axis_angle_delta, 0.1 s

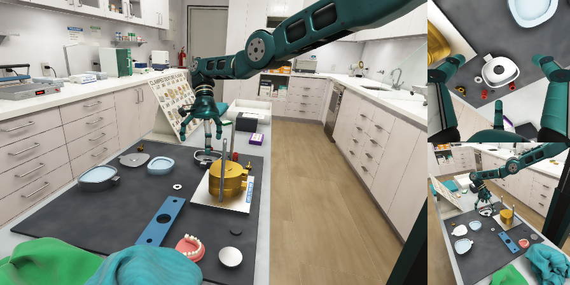R 536 -228 981, 2 -4 -100, 53 -85 4, 132, tips 0 -74 152, 64 37 152, -65 37 152. Base. Camera 275 485 1287, 27 -88 -38, -95 -32 5

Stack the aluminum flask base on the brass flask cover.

position: -0.2 -0.4 -0.1; rotation: -0.07 -0.03 1.00 9.5; index: 0.0 0.0 0.0; middle: 0.0 0.0 0.0
base: 0.0 0.0 0.0
